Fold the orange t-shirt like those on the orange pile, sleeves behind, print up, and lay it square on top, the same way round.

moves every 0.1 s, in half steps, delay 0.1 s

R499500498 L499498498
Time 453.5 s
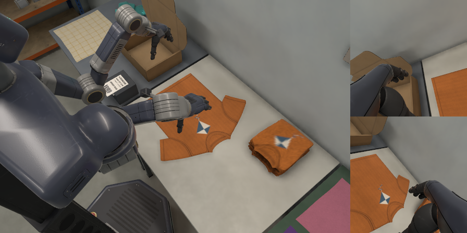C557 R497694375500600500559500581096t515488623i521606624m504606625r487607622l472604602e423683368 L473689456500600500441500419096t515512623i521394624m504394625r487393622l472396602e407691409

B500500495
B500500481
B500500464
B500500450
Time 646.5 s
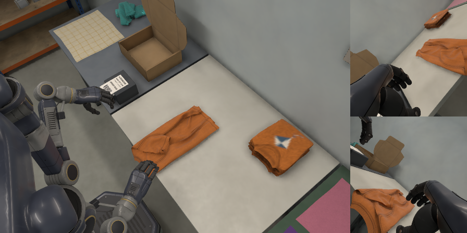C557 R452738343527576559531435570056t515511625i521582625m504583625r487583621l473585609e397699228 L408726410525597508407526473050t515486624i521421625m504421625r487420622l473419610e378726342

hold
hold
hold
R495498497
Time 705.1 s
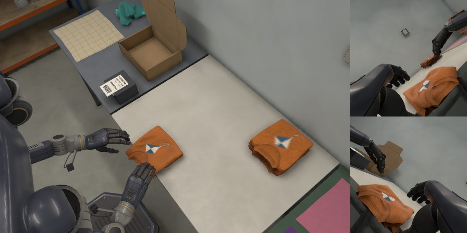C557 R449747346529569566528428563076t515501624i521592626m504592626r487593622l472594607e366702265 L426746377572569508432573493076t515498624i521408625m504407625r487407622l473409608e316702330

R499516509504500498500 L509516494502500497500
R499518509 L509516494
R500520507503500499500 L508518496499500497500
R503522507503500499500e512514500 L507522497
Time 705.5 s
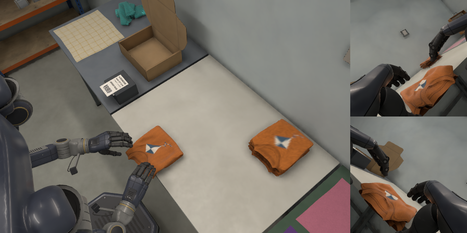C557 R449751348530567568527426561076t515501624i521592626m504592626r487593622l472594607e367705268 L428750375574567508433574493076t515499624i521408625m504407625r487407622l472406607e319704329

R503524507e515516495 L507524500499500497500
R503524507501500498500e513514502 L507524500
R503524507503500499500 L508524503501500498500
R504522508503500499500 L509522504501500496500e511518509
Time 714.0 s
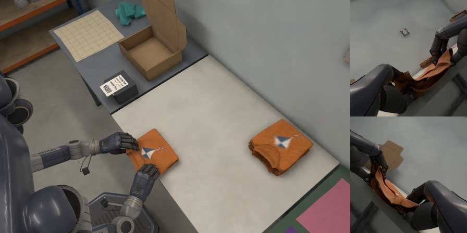C557 R454755354531565569526424560003t518544622i522563626m503561625r487557622l473557609e373712269 L436755379576565508436576493001t519453621i521435627m504438625r488443622l472442609e325712334

R503480502 L502480501t501477487i499525490m500509496l500501500
R503478502499500502500e504496483 L503478502499500502500t500484492i500521493m500507497
R503476502498500503500 L503476502498500503500t499489495i500518494m501505498
R505474503498500503500 L504474505498500503500
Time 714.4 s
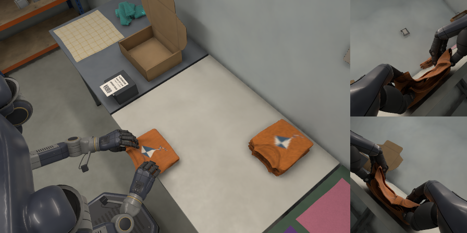C557 R455750355529567569528426561003t518544622i522563626m503561625r487557622l473557609e374711266 L437750379574567507434575492002t518454621i521436627m504438625r488443622l472443609e322712336

R507472504498500503500 L506472506498500503500
R510470507498500503500 L510468507498500503500
R512468508498500503500 L512466508497500505500
R513466509497500505500 L512466510497500505500
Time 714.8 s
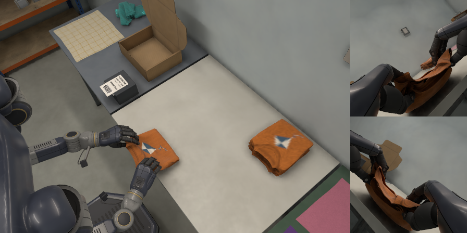C557 R457744356527569567530428562003t518544622i522562626m503561625r487557622l473557609e376712262 L439744380572569505431572491003t518455622i520436626m504438625r488443622l472443609e319712342

R515464510496500507500 L514464512497500505500e480512559
R518460512497502505500 L518460512497498505500e485516567
R519458515497502505500t500514494 L520456513495498504500
R522456517497500505500 L522454514495500504500
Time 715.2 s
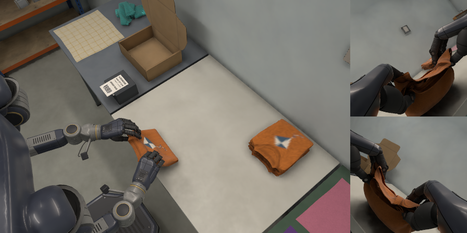C557 R460736359524572565533431564003t518544622i522562626m503561625r487557622l473557609e382715260 L443735383570572503429569488003t518455622i520436626m504438625r488443622l472443609e317716353

R525456517497500505500 L523456515497500505500
R525458517497500505500 L526460519496500507500t500484493i500518494m500506498
R526458519497500505500 L526460519496500507500t499486495i500517495m500505498
R527460520497500505500 L527458520497500505500t500484493i500518494m500506498
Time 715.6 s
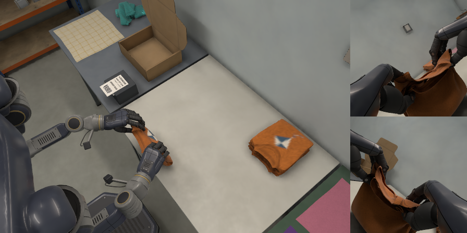C557 R466726363521575563536434566003t518544622i522562626m503561625r488557622l473557609e388722268 L448726387566575501426566487003t518455622i521437627m504438625r488443622l472443609e329723350

R528460519497500505500 L529460521497500505500t499486494i499517495m500505498
R530460520497500505500 L528462523i499517494r500502500
R532464521 L529462521496498502500m500506497
R531466523498500503500 L529464521
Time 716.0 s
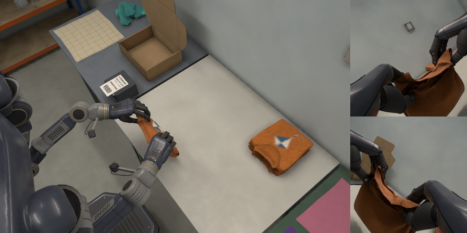C557 R473718368519577561538437568003t518544622i522562626m503561625r488557622l473557609e401729276 L455718392564577499424563485003t518456622i521437627m504438625r488444622l472443609e342729356

R529466521 L530466524499500502500
R530468520499502502500 L529470521498500503500
R529472521499500502500 L529472521
R527476520499500502500 L527474520499500502500t499485493
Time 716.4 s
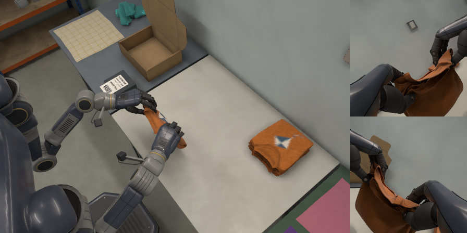C557 R480711373517578560539439569003t518544622i522562626m503561625r488557622l473557609e417733281 L462711397563578498423561483003t518456622i521437627m504438625r488444622l472443609e355733366

R526478519 L526478519
R524482518500500500500 L524482518
R522484517 L523484515
R523486515 L522486514
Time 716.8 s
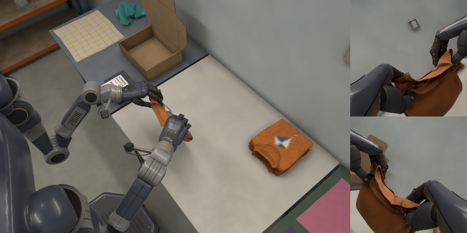C557 R486708377516579559540440569003t518543622i522562626m503561625r488557622l473557609e428733285 L468707401562578498422561483003t518456622i521437627m504438625r488444622l472443609e364734373

R522488514 L521488516
R519490515 L519490515
R517492514 L517490514
R518494512 L518492512
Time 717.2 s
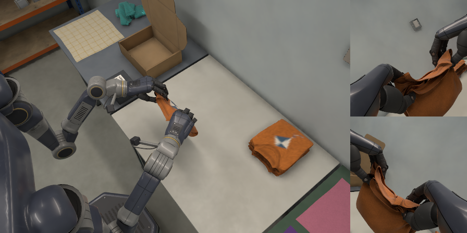C557 R491706381516579559540440569003t518543622i522562626m503561625r488557622l473557609e435733288 L473705405562578498422561483003t518456622i521437627m504438625r488444622l472443609e370733377

R515492510 L515494510
R508494506 L508496506
hold
hold
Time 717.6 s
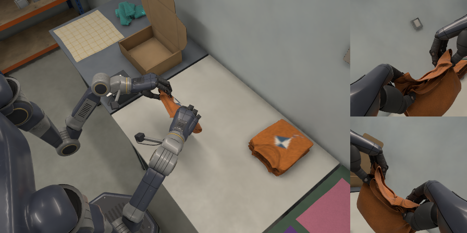C557 R493705383516579560540439569003t518543622i522562626m503561625r488557622l473557609e438732290 L475704407562578498422561483003t518456622i521437627m504438625r488444622l472443609e372732379

hold
hold
hold
R497500498
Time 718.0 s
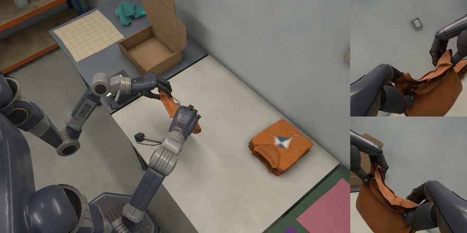C557 R493705382517579560540439569003t518543622i522562626m503561625r488557622l473557609e438732289 L475704406562578498423561483003t518456622i521437627m504438625r488444622l472443609e372732379

L496498499
hold
hold
hold
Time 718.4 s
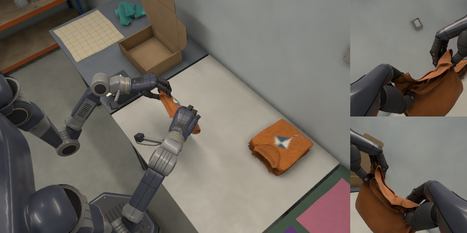C557 R493705382517579560540439569003t518543622i522562626m503561625r488557622l473557609e438732289 L475704407562578498423561483003t518456622i521437627m504438625r488444622l472443609e372732379

hold
B501494500
B504484500
B507473500
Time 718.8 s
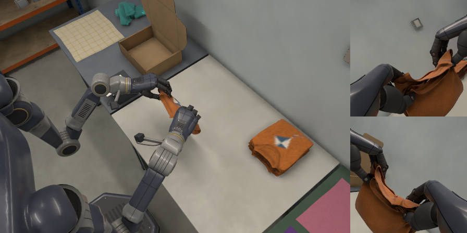C557 R494705381517579559539439569003t518543622i522562626m503561625r488557622l473557609e440732287 L476704405562578497423561483003t518456622i521437627m504438625r488444622l472443609e374732377

B510464500
B512455500
B514448499
B515442499
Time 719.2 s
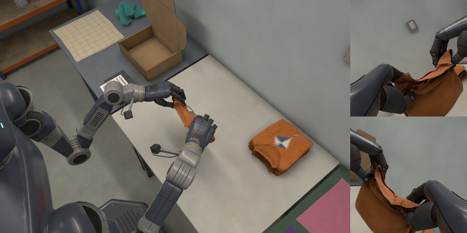C557 R511705368517579559540439569003t518543622i522562626m503561625r488557622l473557609e455732275 L493704392562578497423561483003t518456622i521437627m504438625r488444622l472443609e390732365

B516439500
B516438500
B516438500
B515441500
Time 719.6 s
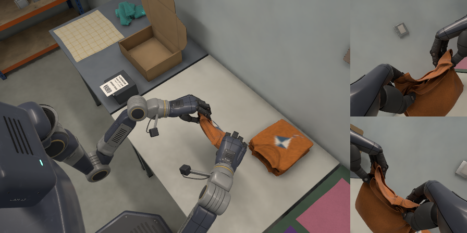C557 R533705350517579560540439569003t518543622i522562626m503561625r488557622l473557609e477732257 L515704374562578498422561483003t518456622i522437627m504438625r488444622l472443609e412732347

B514445500
B513452499
B511460500
B508469500
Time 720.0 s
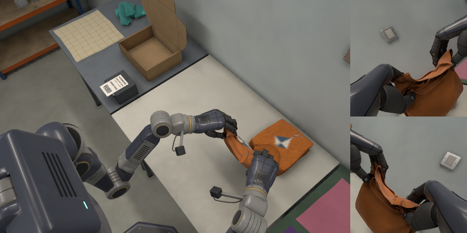C557 R550705335517578560540439569003t518543622i522562626m503561625r488557622l473557609e494732242 L533704359562578498422561484003t518456622i522437627m504438625r488444622l472443609e429732332

B505479500
B502490500
hold
hold
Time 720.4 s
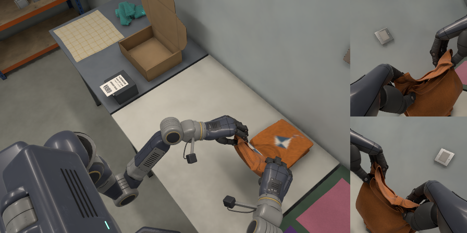C557 R554705331517578560540439569003t518543622i522562626m503561625r488557622l473557609e499732238 L537704355562578498422561483003t518456622i522437627m504438625r488444622l472443609e433732328

hold
hold
hold
hold
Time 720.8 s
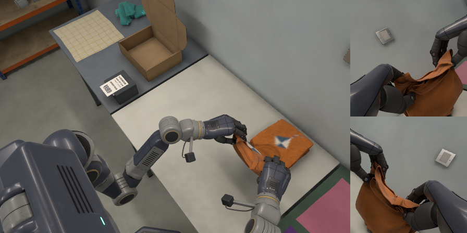C557 R554705331517579560540439569003t518543622i522562626m503561625r488557622l473557609e499732239 L536704356562578498422561483003t518456622i522437627m504438625r488444622l472443609e433732329

hold
hold
R500498500 L500498500
R503498502 L503498502
